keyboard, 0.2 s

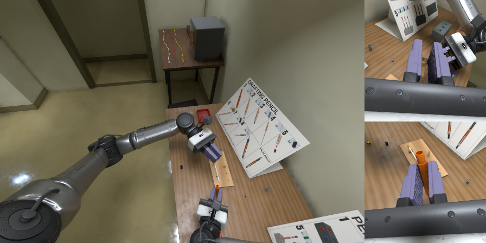R 130 612 151, 38 23 90, 92 -24 -32, 12. L 120 506 248, 61 8 -79, -79 -5 -61, 13. Base. Camera 751, 0 78 63, 100 0 0

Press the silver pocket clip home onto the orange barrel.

R> x12 L> a9 r5 s37 k11 l8 x13
